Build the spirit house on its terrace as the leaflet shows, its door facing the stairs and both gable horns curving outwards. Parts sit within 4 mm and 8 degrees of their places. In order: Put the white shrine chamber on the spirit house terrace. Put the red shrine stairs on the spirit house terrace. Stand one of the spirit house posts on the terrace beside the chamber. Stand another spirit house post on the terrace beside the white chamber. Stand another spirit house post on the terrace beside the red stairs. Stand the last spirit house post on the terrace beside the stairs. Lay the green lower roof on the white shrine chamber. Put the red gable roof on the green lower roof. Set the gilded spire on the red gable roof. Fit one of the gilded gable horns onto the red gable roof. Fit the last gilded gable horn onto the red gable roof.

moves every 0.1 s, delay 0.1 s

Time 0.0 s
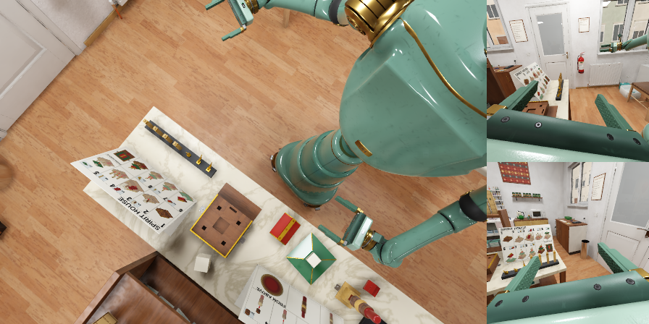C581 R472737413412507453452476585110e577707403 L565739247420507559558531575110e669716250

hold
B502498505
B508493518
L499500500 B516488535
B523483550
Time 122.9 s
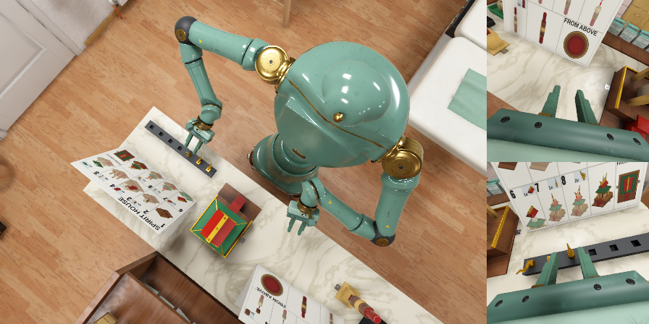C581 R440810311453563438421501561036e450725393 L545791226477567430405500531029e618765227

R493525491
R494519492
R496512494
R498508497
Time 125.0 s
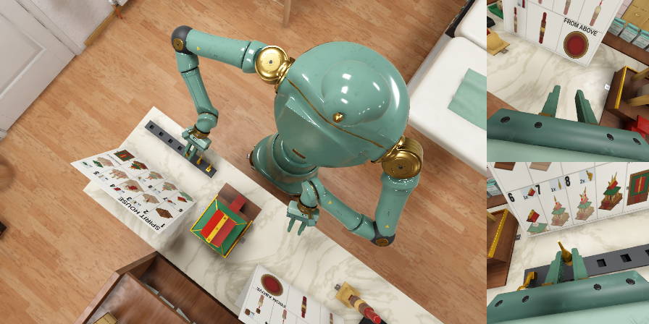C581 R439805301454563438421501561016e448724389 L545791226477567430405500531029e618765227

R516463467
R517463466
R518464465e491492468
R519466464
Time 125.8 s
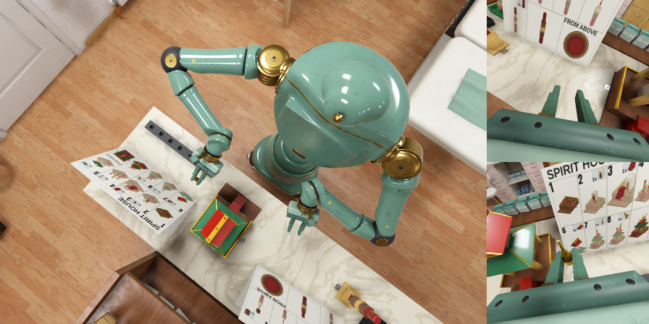C581 R454775271454563438421501561016e442717363 L545791226477567430405500531029e618765227

R520469461
R521469461e505480454
R521470461
R520472461500500501500
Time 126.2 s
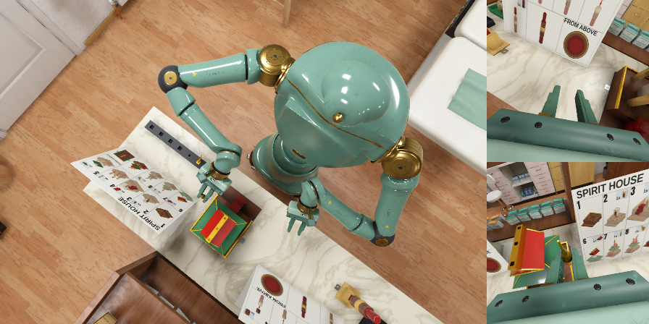C581 R462763254453564438421501561016e444710343 L545792226477567430405500531029e618766227

R521474460
R522475459
R521482461
R518490466
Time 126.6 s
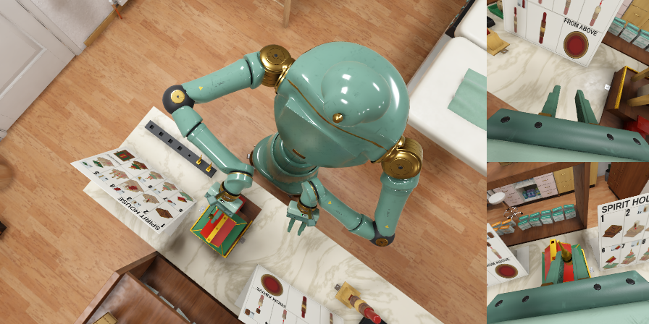C581 R471753236453564439421500561016e451704325 L545791226477567430405500531029e618766227

R512502479
R505510491
R501509498
hold
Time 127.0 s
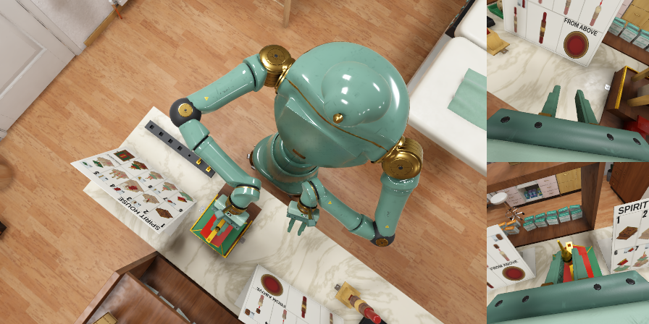C581 R474755230453563438421500561016e454706319 L545791226477567430405500531029e618766227

hold
hold
hold
hold
R499501501
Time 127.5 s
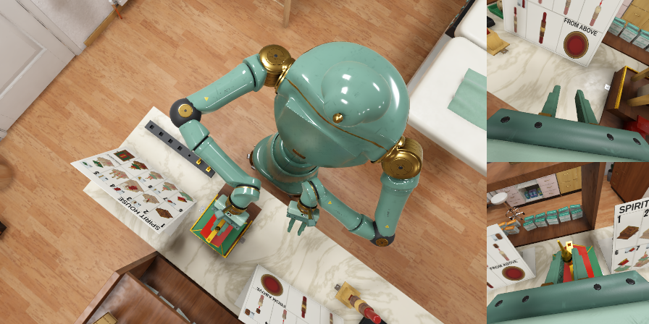C581 R474755230453563438421500561016e454706319 L545791226477567430405500531029e618766227

R499503500
R499504500499499500500
R498503499
R498503500
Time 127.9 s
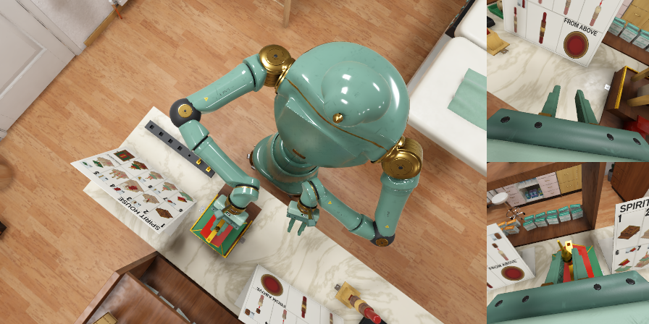C581 R473757230454563437420501560016e454707319 L545791226477567430405500531029e618766227

R498503500
R499504500500499499500
R499504500
R500504500
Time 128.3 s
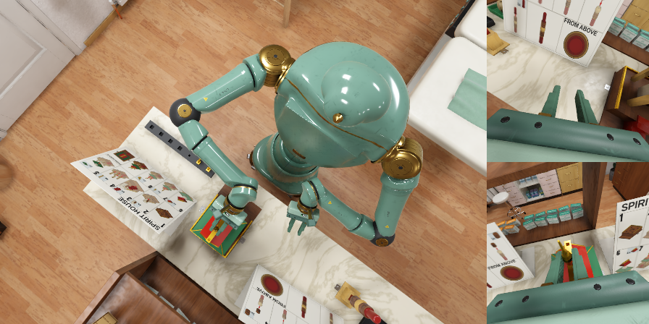C581 R473759230455563437420501559016e453708320 L545791226477567430405500531029e618766227

R500505500
R501505500
R501504501
R500504501
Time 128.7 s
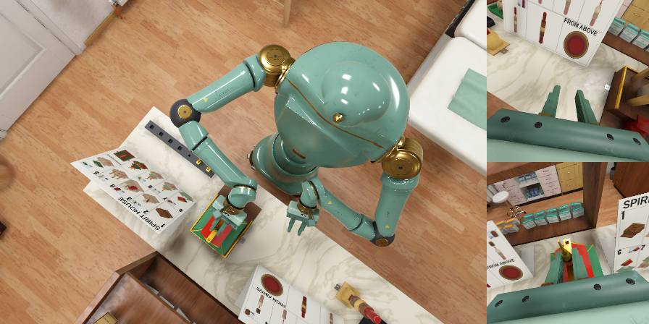C581 R473761230455563437420501559016e453710320 L545791226477567430405500531029e618766227

R500505500
R500505500
R500504500
R500503501
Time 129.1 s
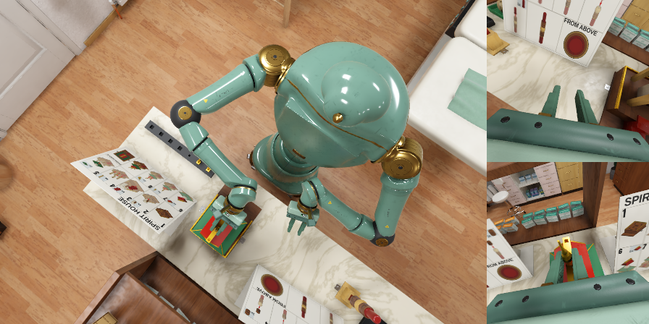C581 R473763229455563437420502559016e454711319 L545791226477567430405500531029e618766227

hold
hold
R500502500
hold
R500500500500500500500
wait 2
R500500501
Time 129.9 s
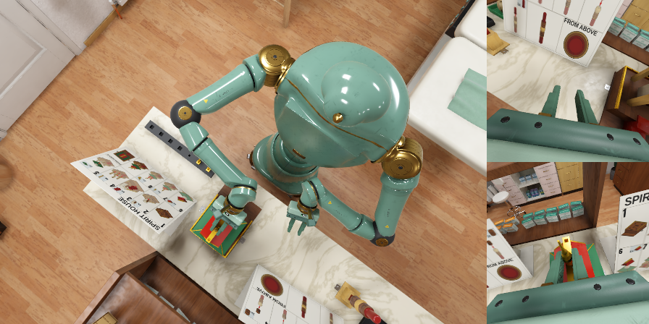C581 R473763230455563437420502559016e454711319 L545791226477567430405500531029e618766227

R500500500
hold
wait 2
R500500500500500500516
hold
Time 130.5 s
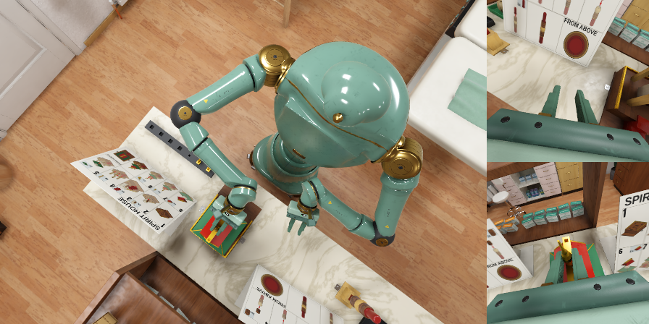C581 R473763230455563437420501559032e454711319 L545791226477567430405500531029e618766227

hold
hold
R502498502
R506494508
R509489513
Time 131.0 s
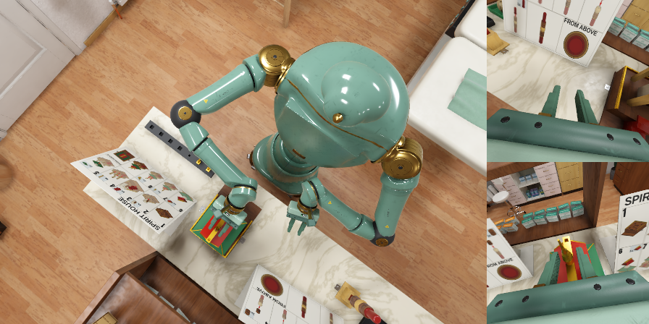C581 R474762231455563437419502559032e453710320 L545791226477567430405500531029e618766227

R510485517
R505484520
R488491525
R471500530
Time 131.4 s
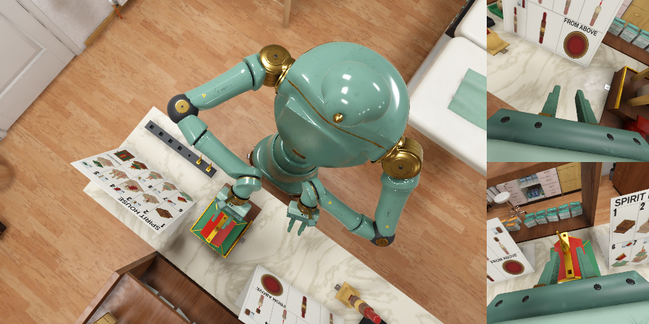C581 R473757241455563437419501559032e450707326 L545791226477567430405500531029e618766227

R465510534501501500500
R468517536
R472522537
R476525538501500500503
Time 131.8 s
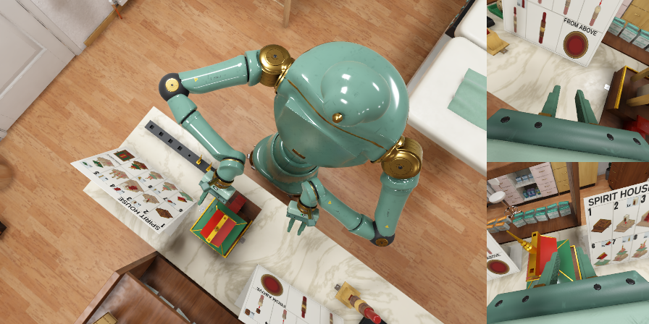C581 R461763254454563437420501560032e443712345 L545791226477567430405500531029e618766227

R480526540
R485528540
R490530540
R495532540501501500500
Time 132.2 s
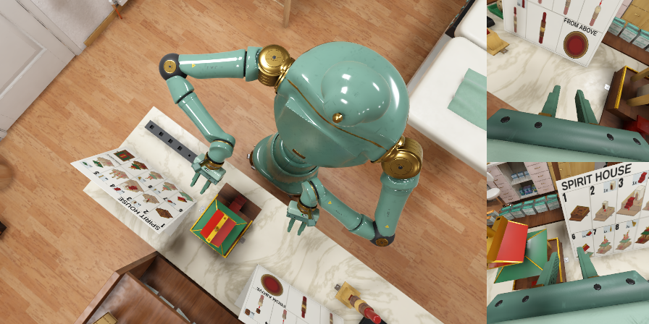C581 R454775272454564438420501560035e442718365 L545791226477567430405500531029e618766227

R500533539
R504533538
R509534537e506512521
R515534534
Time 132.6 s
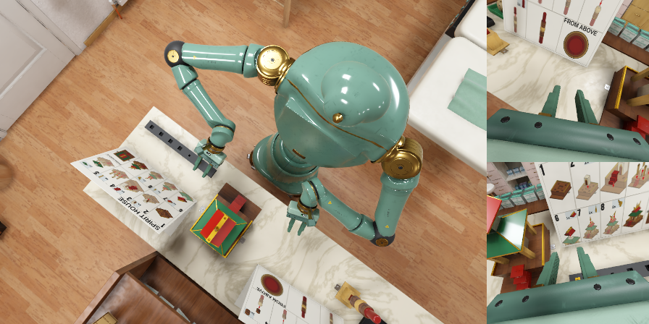C581 R457791290454564439420500560035e444724377 L545791226477567430405500531029e618766227

R518532527501500501500
R519530520
R515524511
R509517504
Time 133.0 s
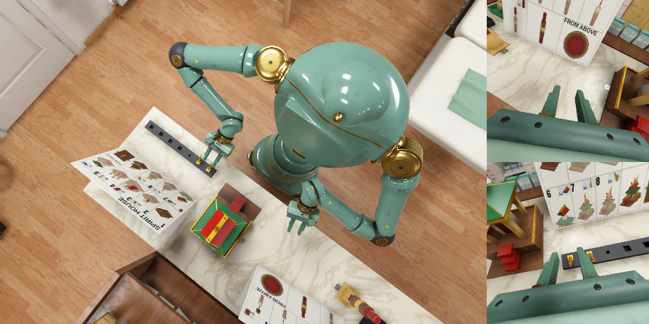C581 R464803297453564439420499561035e446731377 L545791226477567430405500531029e618766227

R505509501
hold
hold
hold
hold
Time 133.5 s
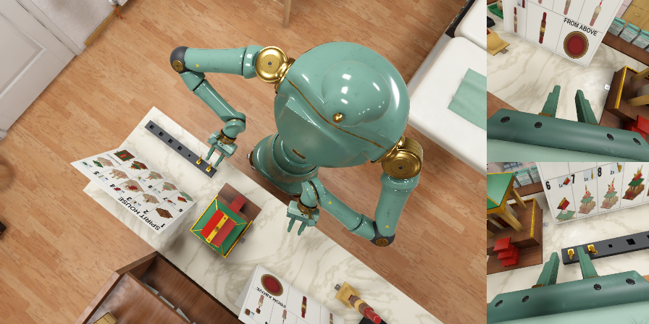C581 R465804297453564439420499561035e446733376 L545791226477567430405500531029e618766227

R496507496
R493516493
R491524490499499499500
R490528488
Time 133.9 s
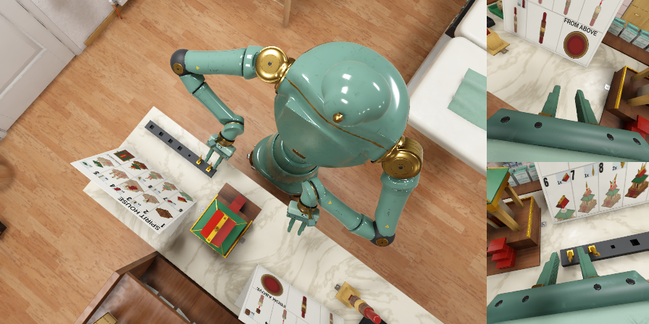C581 R461812294454564439420500560035e446735373 L545791226477567430405500531029e618766227

R492526489e500509483
R494520491
R496513494
R498508497
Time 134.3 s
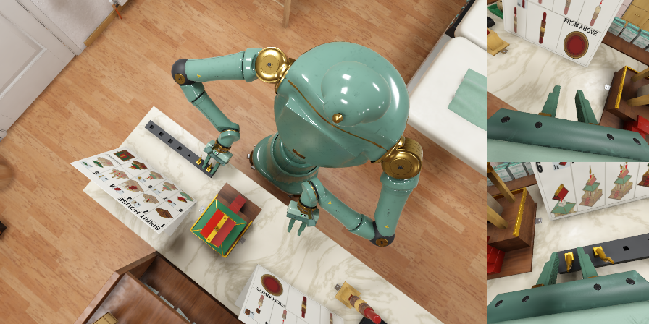C581 R459820291454564439420500560035e446739367 L545791226477567430405500531029e618766227

R499504499
hold
hold
R501500500500500500465
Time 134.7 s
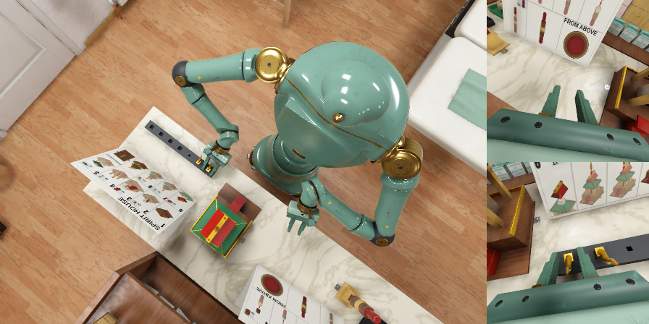C581 R458821290454564439420501560035e446739366 L545791226477567430405500531029e618766227

hold
hold
hold
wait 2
R500493501
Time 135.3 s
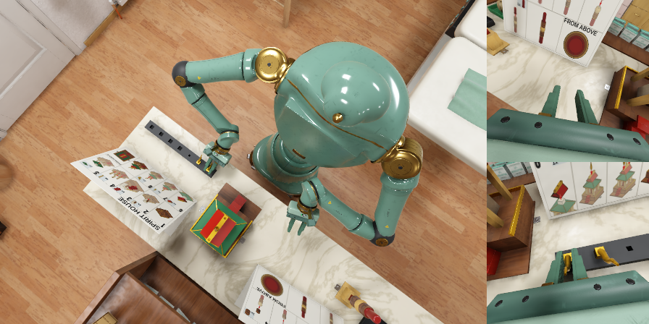C581 R458821290454564439420500560015e446740366 L545791226477567430405500531029e618766227

R500487501
R500484500
R500481498
R496475493
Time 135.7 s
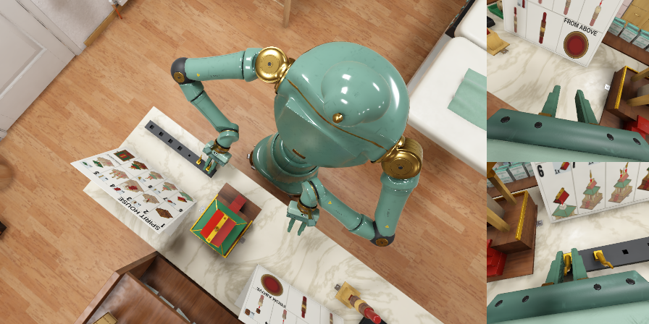C581 R458815290454564438420501560015e446736369 L545791226477567430405500531029e618766227

R494468486
R494461478e495480493
R496457471e495480485
R500456468500501500500e495480479
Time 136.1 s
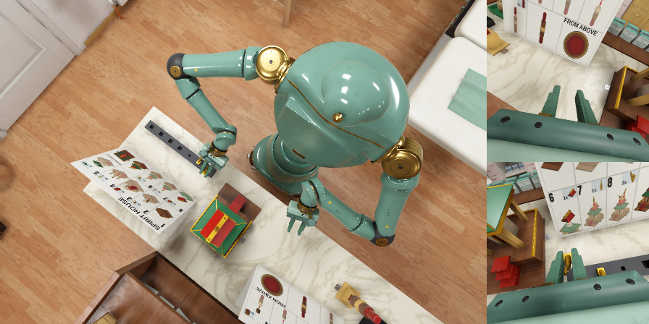C581 R456797279454564438420501560015e444728366 L545791226477567430405500531029e618766227

R503457468
R506457467
R509458466
R512458466
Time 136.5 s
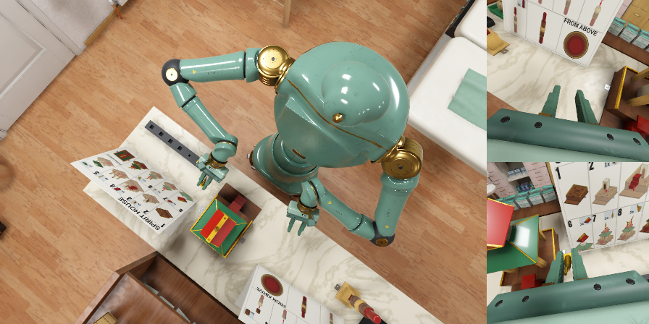C581 R458781267454564439420500560015e442721355 L545791226477567430405500531029e618766227

R514459467
R517460467e506476464
R520461467
R524463468
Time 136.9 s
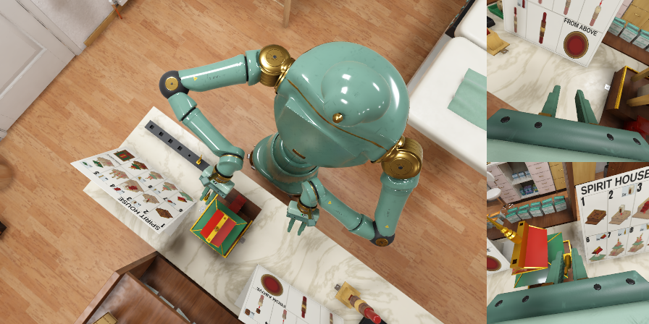C581 R465764252454564439420500560015e445711340 L545791226477567430405500531029e618766227

R528466469
R531474472
R532485478499500500500
R523499487
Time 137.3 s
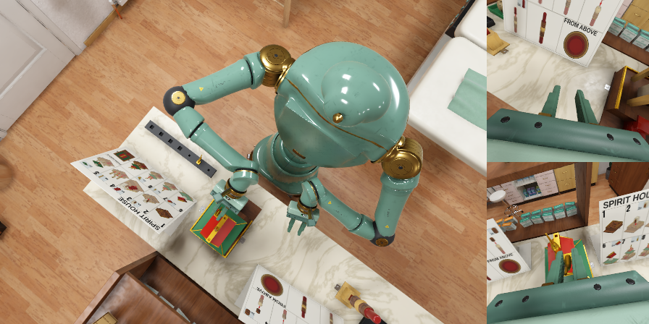C581 R479753240454564439421500561015e452704324 L545791226477567430405500531029e618766227

R512509496
R504509500
R501503501
hold
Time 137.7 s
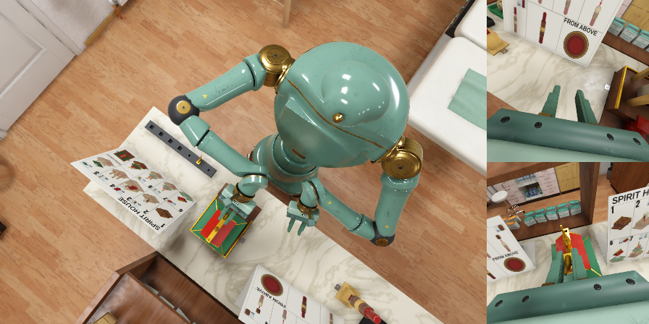C581 R480756239454564439420501561015e453705321 L545791226477567430405500531029e618766227

hold
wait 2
R500501500
R500503500
R500504500
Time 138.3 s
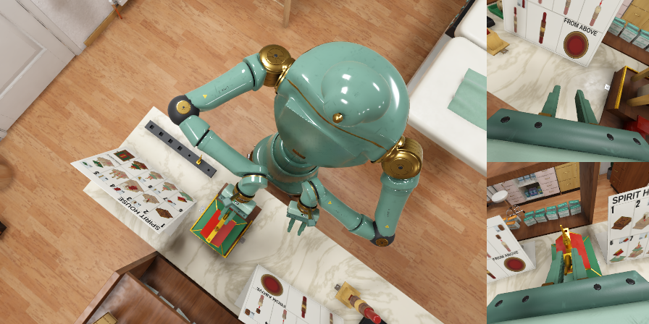C581 R480756239454564439420501561015e453706321 L545791226477567430405500531029e618766227

R500504500500499499500
R500504501
R500504501
R501504500
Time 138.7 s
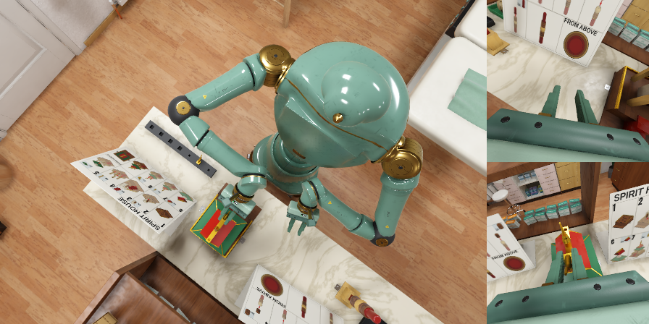C581 R480758239455564438420501560015e453707321 L545791226477567430405500531029e618766227

R501504500
R500504500
R500504501
R500505501
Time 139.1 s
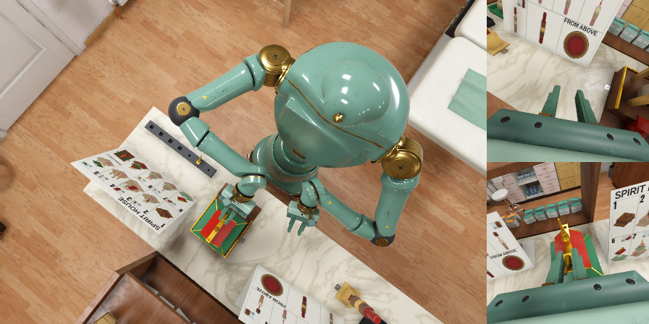C581 R480760239455564438420501560015e453708321 L545791226477567430405500531029e618766227

R500505500
R501504500
R501504500
R500503501
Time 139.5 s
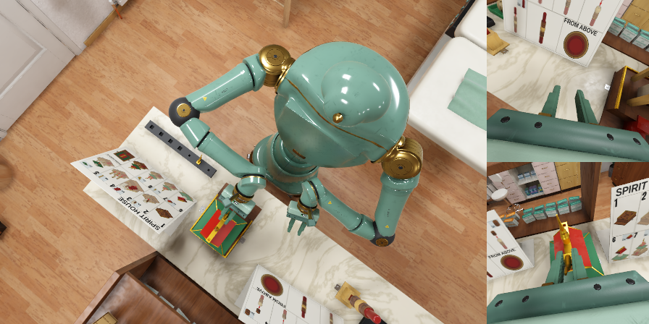C581 R480762239455564438420501560015e453710321 L545791226477567430405500531029e618766227

hold
hold
hold
R500500500500500500515
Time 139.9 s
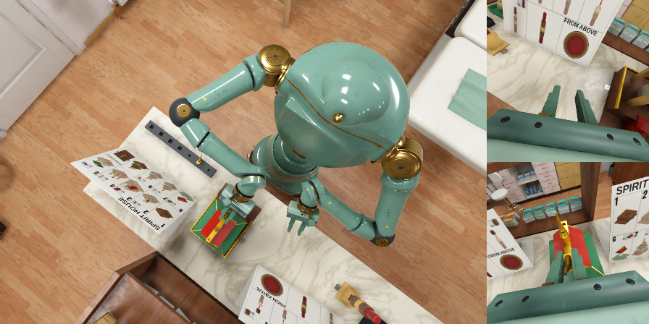C581 R480763239455564438420501560015e453710321 L545791226477567430405500531029e618766227

hold
hold
hold
R501494501
R503485503
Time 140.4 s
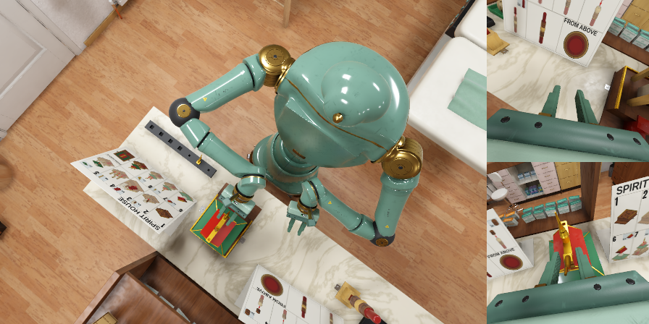C581 R480762239455564438420501560030e453710321 L545791226477567430405500531029e618766227

R504476505
R505471506
R495474509501500499500
R479485515503500498500
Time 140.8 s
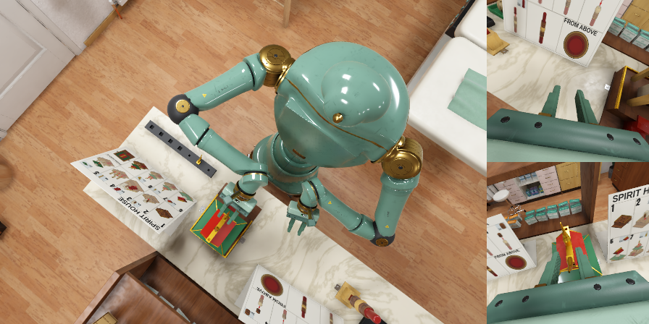C581 R482752241455564438420501560030e452703324 L545791226477567430405500531029e618766227

R467500523506500495500
R463515529510500493500
R467526533513500491500
R471531534514500490500
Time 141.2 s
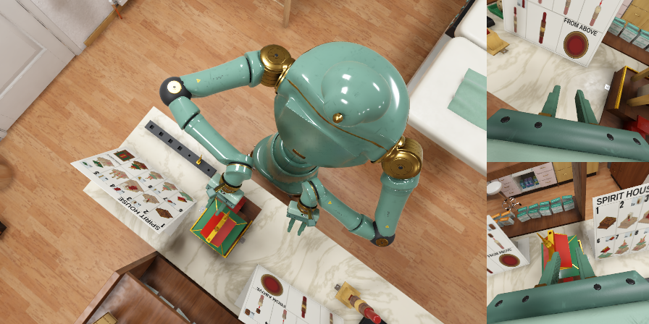C581 R466756253462576448420501560030e445705341 L545791226477567430405500531029e618766227

R473534535514500490504
R476535536514500490500
R478536537514501490500
R481536537514501490500
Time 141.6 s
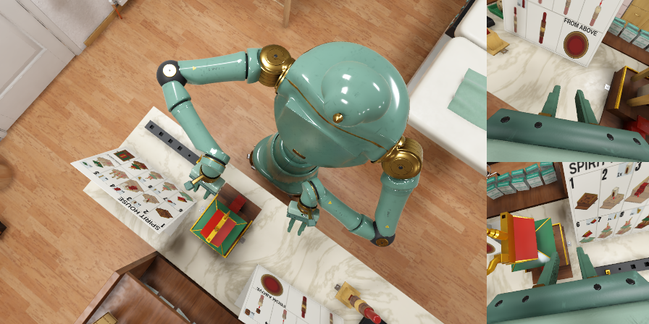C581 R457769267473589462420501560034e442711355 L545791226477567430405500531029e618766227

R483537538514500490500
R486537538514500490500
R489538538514500490500e500508513
R491539539514500490500
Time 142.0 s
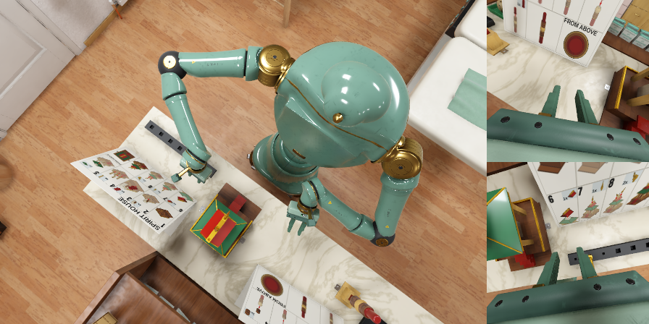C581 R450788285489598484420501560034e442715363 L545791226477567430405500531029e618766227

R494538536513500492500
R498537532510500494500
R501532524507500496500
R502524515
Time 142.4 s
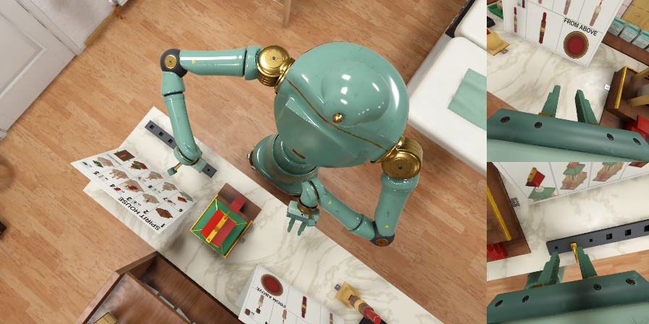C581 R448802297498600498420500560034e442720366 L545791226477567430405500531029e618766227

R503515507501500499500
hold
hold
R500499500
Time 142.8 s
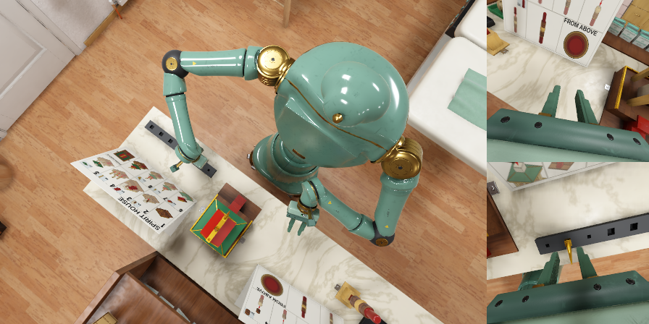C581 R449807300500600500420500560034e443722366 L545791226477567430405500531029e618766227

hold
hold
R500512500
R499525500
R499531500
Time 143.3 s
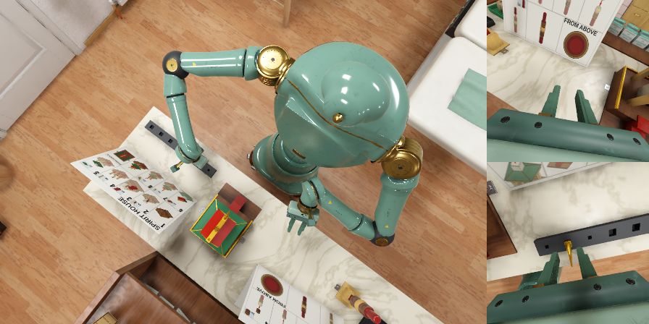C581 R449814300500600500420500560034e443725365 L545791226477567430405500531029e618766227

R499529500
R500523500499499500500
R501514501
R501506500
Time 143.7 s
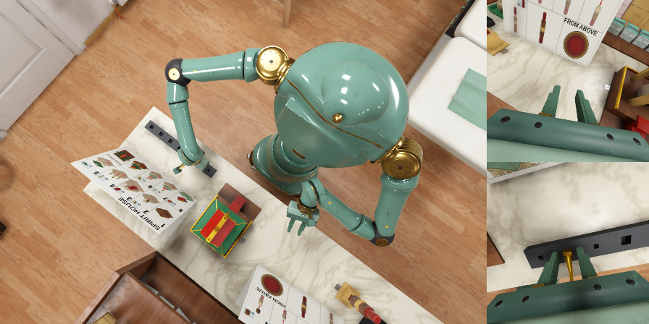C581 R449823300500600499420501560034e443730362 L545791226477567430405500531029e618766227

R500502500
hold
hold
R500500500500500500466
hold
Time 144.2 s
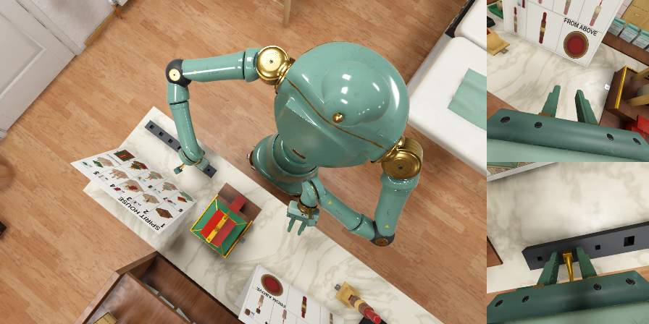C581 R449823300501600499420501560034e444730362 L545791226477567430405500531029e618766227

hold
hold
hold
hold
R500494500
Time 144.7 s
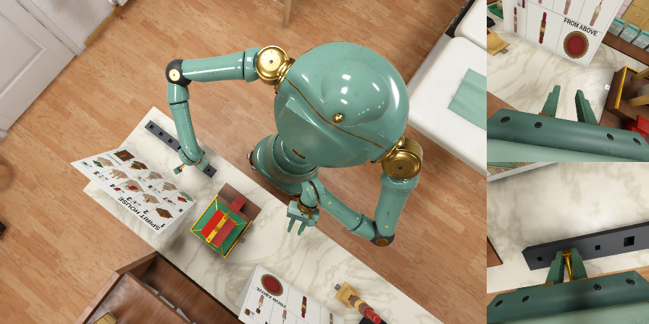C581 R449823300500600499420501560015e443730362 L545791226477567430405500531029e618766227

R500488500
R500484500e498488502
R499482499500501500500e498488501
R492478493500505500500
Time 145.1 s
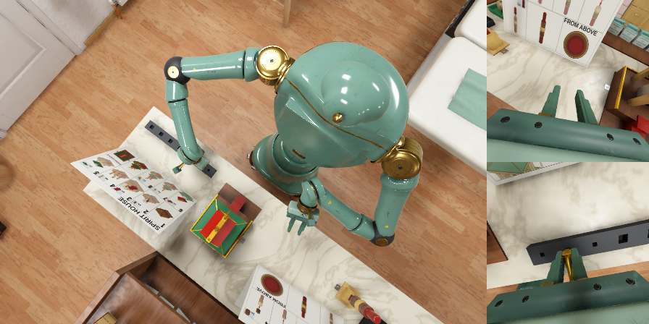C581 R448817300500600499420501560015e443726364 L545791226477567430405500531029e618766227

R485474486500510500500
R482471478500518500500
R483471474500527500500
R486472473500532500500
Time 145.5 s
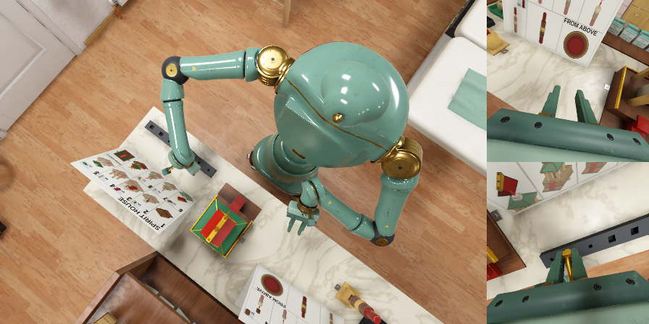C581 R441805292500600499439501579015e442721359 L545791226477567430405500531029e618766227

R489474474500532501500
R492476474500532501500
R494476473500533501500
R495476473500533501500
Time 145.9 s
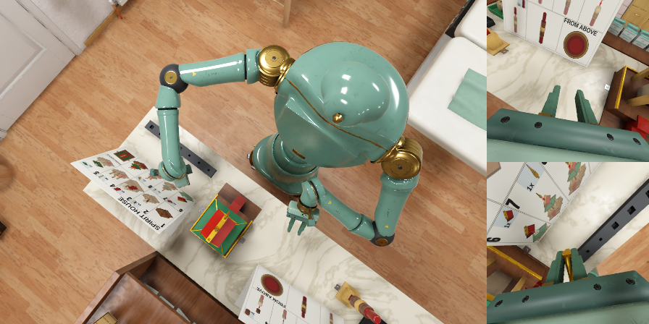C581 R437795280499600500483500599015e443716349 L545791226477567430405500531029e618766227

R497476473499533500500e505484474
R499476472499533500500e507482474
R500476472499533501500
R502476472500532501500
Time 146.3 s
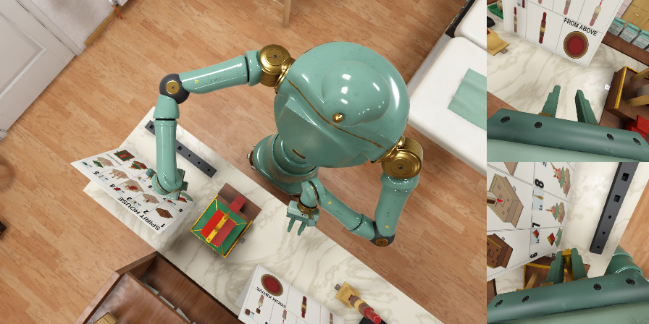C581 R436785268499600500533501595015e445709338 L545791226477567430405500531029e618765227

R503477473500532500500
R505477472499533500500
R507477472499533500500
R508477472499533500500
